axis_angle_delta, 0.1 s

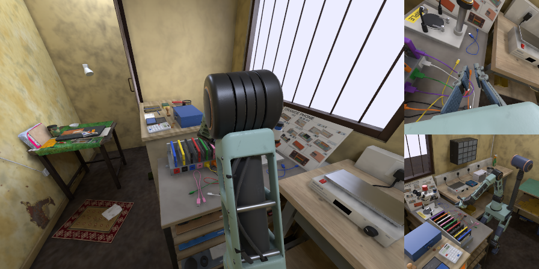R 437 -276 955, -8 -75 -65, -78 -36 52, 17. Base. Camera 7 106 1391, 83 -27 -48, -31 -95 0

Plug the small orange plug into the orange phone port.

position: -2.6 -2.1 -1.2; rotation: 0.47 -0.75 -0.46 23.7
base: 0.0 0.0 0.0
